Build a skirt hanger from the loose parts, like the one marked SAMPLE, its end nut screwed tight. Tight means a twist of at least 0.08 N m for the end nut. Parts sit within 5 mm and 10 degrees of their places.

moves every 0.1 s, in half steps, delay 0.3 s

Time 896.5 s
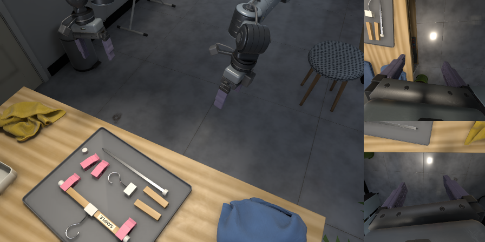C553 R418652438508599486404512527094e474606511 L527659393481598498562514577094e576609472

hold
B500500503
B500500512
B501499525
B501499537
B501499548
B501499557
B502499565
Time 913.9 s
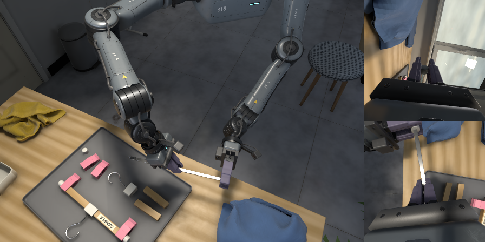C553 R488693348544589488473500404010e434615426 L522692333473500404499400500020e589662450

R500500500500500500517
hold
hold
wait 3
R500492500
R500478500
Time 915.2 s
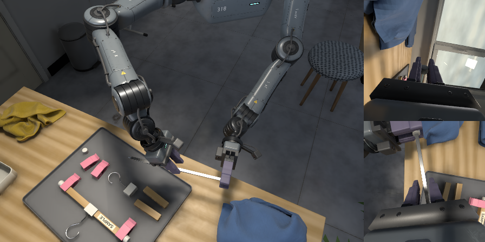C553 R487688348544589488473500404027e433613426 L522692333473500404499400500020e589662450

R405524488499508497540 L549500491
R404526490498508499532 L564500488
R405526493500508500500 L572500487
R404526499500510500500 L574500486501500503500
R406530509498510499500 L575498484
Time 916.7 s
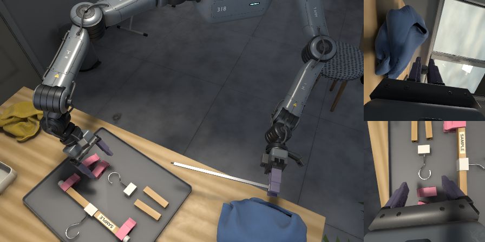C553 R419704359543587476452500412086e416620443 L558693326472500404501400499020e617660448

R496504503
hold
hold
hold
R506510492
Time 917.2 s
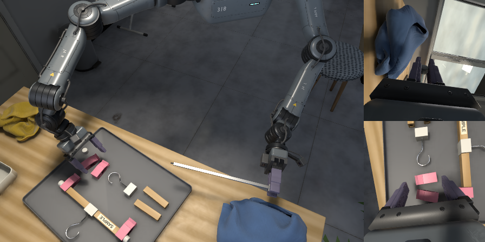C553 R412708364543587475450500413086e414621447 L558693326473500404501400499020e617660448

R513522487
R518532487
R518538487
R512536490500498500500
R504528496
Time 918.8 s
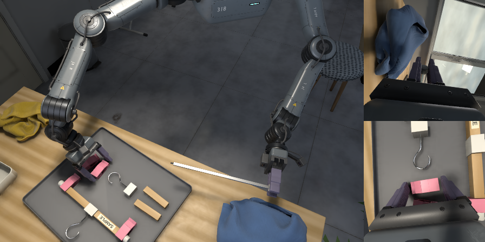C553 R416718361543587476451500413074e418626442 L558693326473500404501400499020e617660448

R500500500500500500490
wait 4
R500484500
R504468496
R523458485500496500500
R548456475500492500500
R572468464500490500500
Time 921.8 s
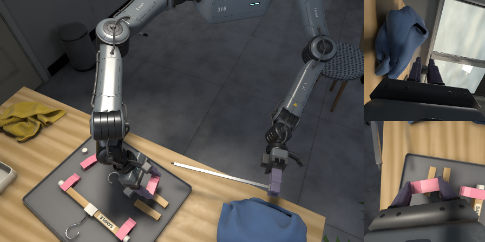C553 R468704340547587487473500404066e440621421 L558693326473500404501400499020e617660448

R538466553
R538476532
R525490517
R511496505
hold
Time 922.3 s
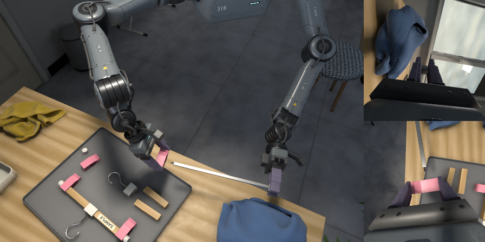C553 R476692358546588487473500404066e422616436 L558693326473500404501400499020e617660449

hold
R504502500
R508506502499502497500
R507504504
R503502504
hold
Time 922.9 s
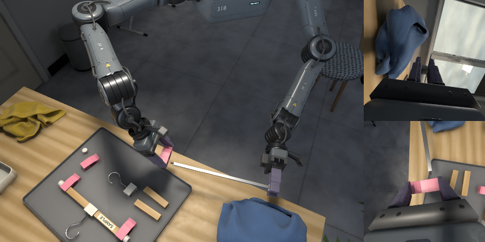C553 R479692359546588487473500404066e421616437 L558693326473500404501400499020e617660449

hold
R501500498
R504500497
R507498495
R509498496
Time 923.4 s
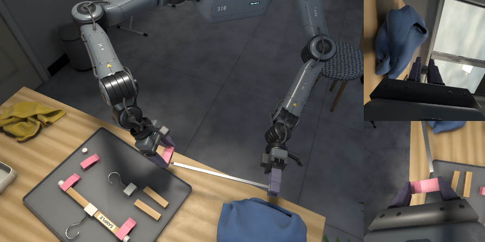C553 R480692359547587487472500404066e421616438 L558693326473500404501400499020e617660449

R511500496
R511500496
R511500496
R511500496
R508500497
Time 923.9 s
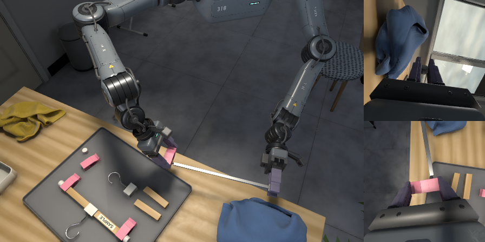C553 R482692359547587487472500404066e422617437 L558693326473500404501400499020e617660449

R508500497
R508500497
R505500498
hold
hold
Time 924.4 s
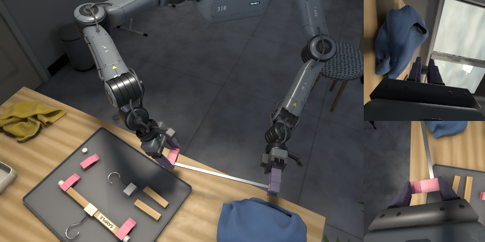C553 R484692358547587487472500404066e423617435 L558693326473500404501400499020e617660449

R513500497
R526500493
R539500488
R547500486500500500519
R542500488
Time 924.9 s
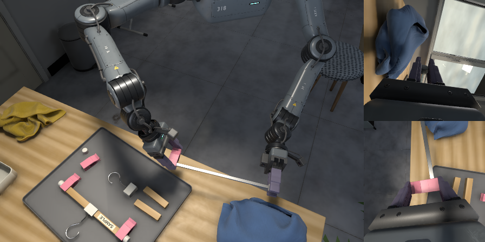C553 R487692357547587487472500404066e424617434 L558693326473500404501400499020e617660449

R530500490
R515500496
hold
R500500500
hold
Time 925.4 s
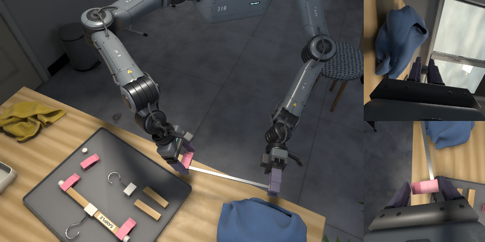C553 R497693354547587487472500404083e430617429 L558693326473500404501400499020e617660449

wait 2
R498486499
R496470498500500500460
R488454492500502500460
R474448485502504501460
R451472473500510500500
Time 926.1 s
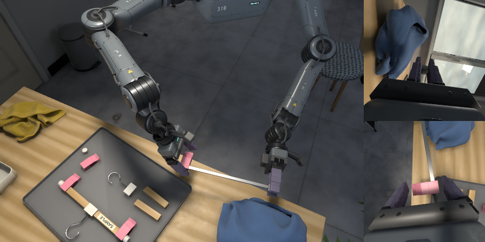C553 R497691354547587487472500404085e430617429 L558693326473500404501400499020e617660449

R430506461500514500500
R420526458500516500500
R421532456498516499500
R425544458498520499461
R433556464500522500500
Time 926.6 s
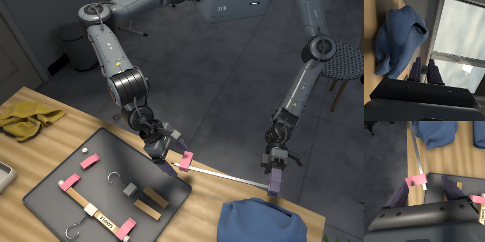C553 R486684348546587484466501406085e429614430 L558693326473500404501400500020e617660449

R448566474500524500500
R463572484498524499500
R478562491498520499500
R488546496497514501500
R496526498497508501500
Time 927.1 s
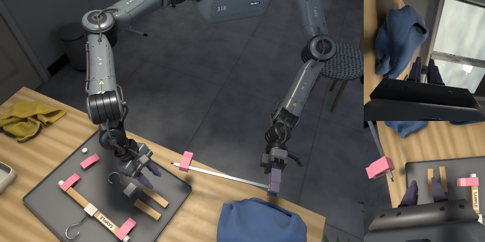C553 R468697338543587475449501414036e430620429 L558693326473500404501400500020e617660449

R498510499500504500500
hold
hold
hold
R507510495
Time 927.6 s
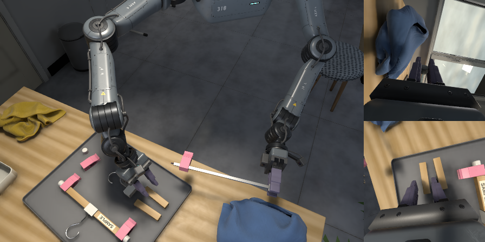C553 R464708337540587470439500421036e429625430 L558693326473500404501400499020e617660449

R513522488
R517534488
R514538489
R508536493
R502528496
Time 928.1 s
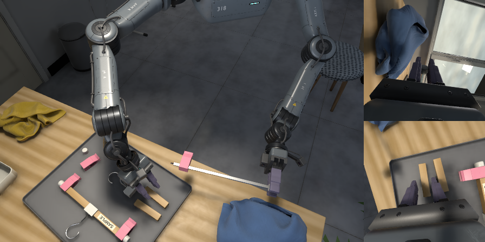C553 R466711336540587470439500421036e431626429 L558693326473500404501400500020e617660449

R500516500
R500504500
hold
R500498500500502500464
Re496492498
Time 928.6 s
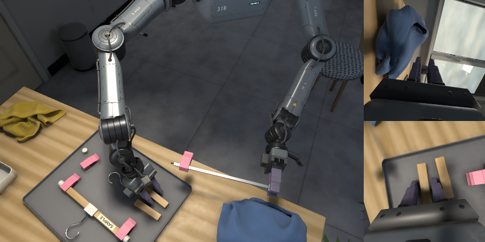C553 R468719335540587470439500421036e435630426 L558693326473500404501400499020e617660449

hold
hold
hold
hold
hold
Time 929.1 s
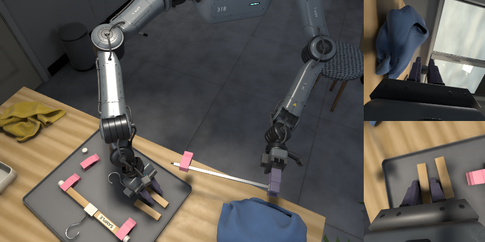C553 R468718335539587470438500421025e434629426 L558693326473500404501400499020e617660448

hold
R501488498
R501472498500498500500
R501454498500488500500
R504448502500476500500
R506458501501464503500
R508476502501458503500
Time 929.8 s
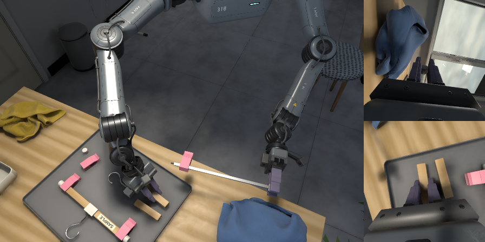C553 R468716335540587470439500421021e434628426 L558693326473500404501400499020e617660448

R509486500500464500500
R506490501500474500500
R501494503502484501500
hold
hold
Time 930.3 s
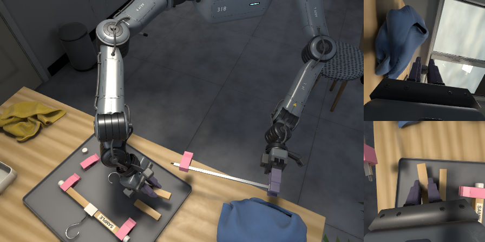C553 R469706335546587483466500406021e441622421 L558693326473500404501400500020e617660448

hold
R496494512
R490484529
R478472549
R473464567
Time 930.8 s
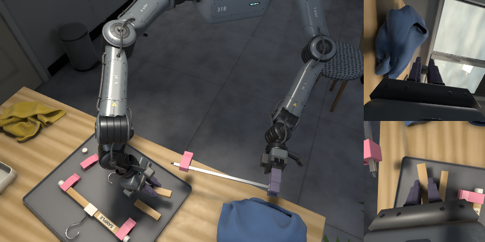C553 R469706335547587487472500404021e445621418 L558693326473500404501400499020e617660448

R477460573499500497500
R487460570
R508468551
R525478530
R522488513
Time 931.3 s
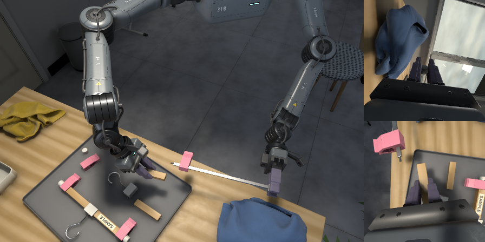C553 R464698349547587486472500404021e426617432 L558693326472500404501400499020e617660448

R511494505
hold
hold
hold
hold
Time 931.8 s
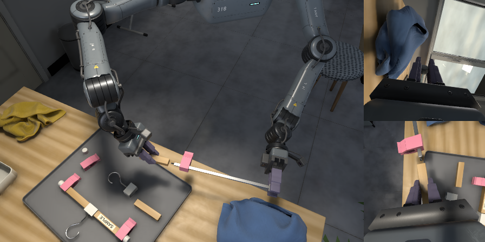C553 R468692357548587486472500404021e420615439 L558693326473500404501400500020e617660448

R502500496
R504500496
R507500495500498500500
R509498496
R509498496
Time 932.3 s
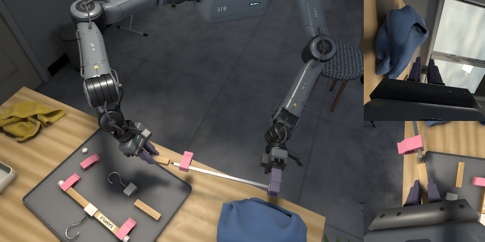C553 R468692357548587486472500404021e420615439 L558693326473500404501400499020e617660449

R508500497
R508500497
R509500496
R509500496
R508500497
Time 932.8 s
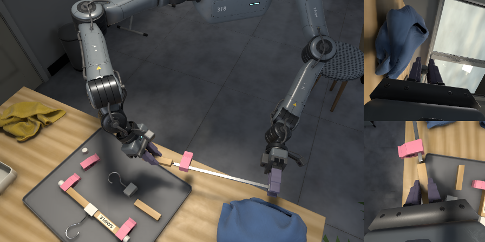C553 R470692356548587487473500404021e421615438 L558693326473500404501400499020e617660449

R510498498
R510498498
R506500496
hold
R500500500
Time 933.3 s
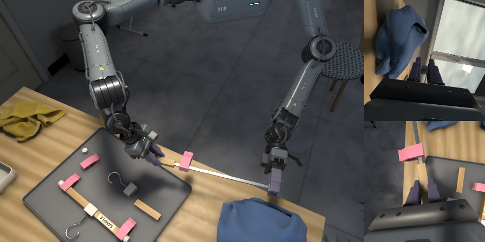C553 R473692355548587487473500404021e422615437 L558693326473500404501400499020e617660448

hold
hold
R513500496
R531500491
R550500485
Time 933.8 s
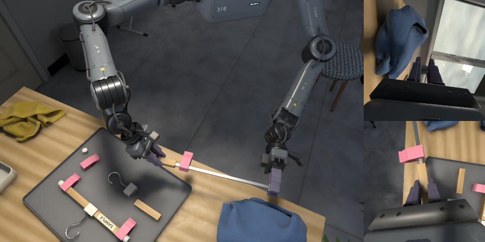C553 R473692355548587487473500404021e422615436 L558693326473500404501400499020e617660448

R563500482
R568500480
R568498480
R568498480
R568500480
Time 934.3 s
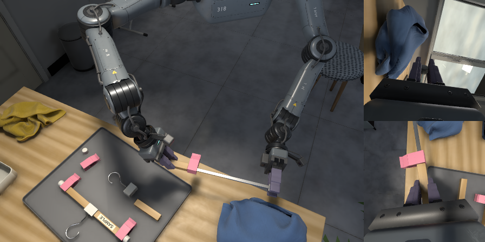C553 R485692352548587487473500404021e427616432 L558693326473500404501400500020e617660448

R568500480
R568500480e542494470
R570498481
R568498480
R568500480
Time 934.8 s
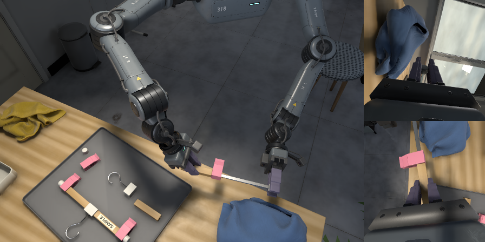C553 R504693347548587487473500404021e437616423 L558693326473500404501400499020e617660449

R568500480
R568500480
R568498480
R560498483
R552498486
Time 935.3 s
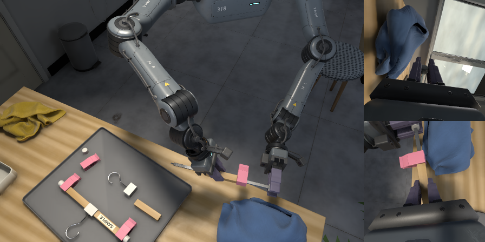C553 R523693341548587487473500404021e451616415 L558693326473500404501400499020e617660449

R537500489
R521500493
R508500497
hold
hold
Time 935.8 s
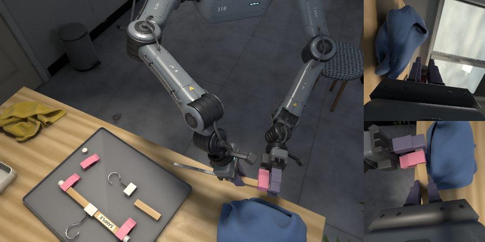C553 R537693337548587487473500404021e465616411 L558693326473500404501400499020e617660449

L498500499500500500520
hold
hold
hold
hold
hold
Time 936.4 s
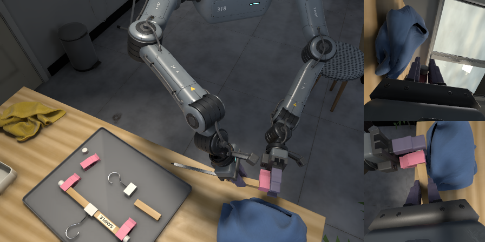C553 R537693337548587487473500404021e466617410 L558693326473500404501400499031e617660449

L499498506
L494498517
L487498525501500503500
L486500529
L485498530499500502500
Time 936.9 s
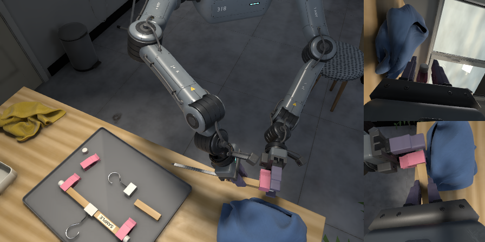C553 R537693337548587487473500404021e466617410 L557692327473500404501400499040e617660449

L487498527499500502500
L490500520
hold
hold
L500498500499500502460
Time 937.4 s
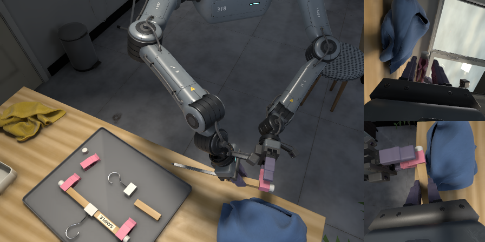C553 R537693337548587487473500404021e466617410 L554692335473500404503400499040e622661450

hold
L500500500
hold
hold
hold
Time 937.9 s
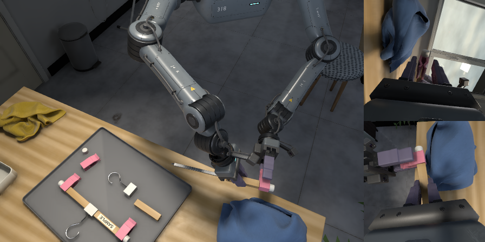C553 R537693337548587487473500404021e466617410 L554692336473499404504400500040e622662451

L498498499
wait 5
L498498499
hold
hold
R500500500500500500515
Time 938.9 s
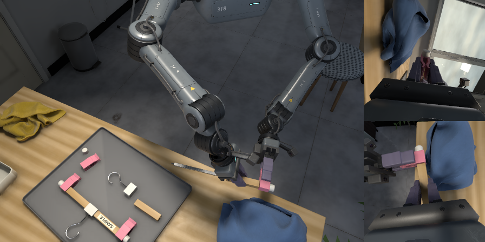C553 R537692337548587486473500404021e466617410 L553692335473500404503400499021e622662451

hold
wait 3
R500500500
R500492500
R500476500
R490456497500506500506
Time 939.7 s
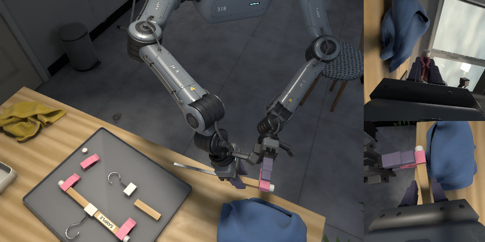C553 R537692337548587486473500404036e466617410 L553692335473499404504400500021e622662451

R472442493500516500500
R446456491500532500500
R418490486500550500500
R398518485500560500500
R392524484500564500500
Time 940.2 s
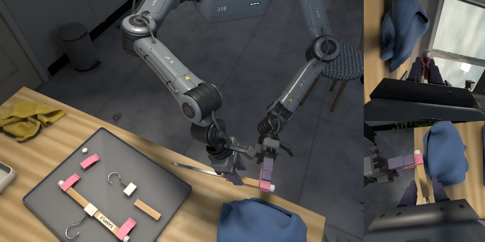C553 R533683336547587482464500407042e463613411 L553692335473499404503400500021e622662451

R392522484500564500500
R394522485500564500500 L501498498
R394526489500564500500
R394528496500564500500
R395532508500564500500
